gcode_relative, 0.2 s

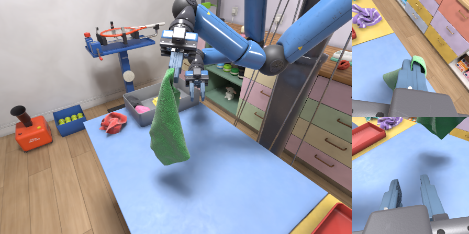R 425 -99 195, 54 75 -38, 81 -59 -1, 32. L 612 27 392, 60 60 -53, 75 -66 10, 2. Base. Camera 850 402 607, -42 -66 -62, -83 56 -3

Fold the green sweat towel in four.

T2 G91 G1 X1.8 Y-2.6 Z-0.4 A-0.5 B-0.6 C0.9 S0.0
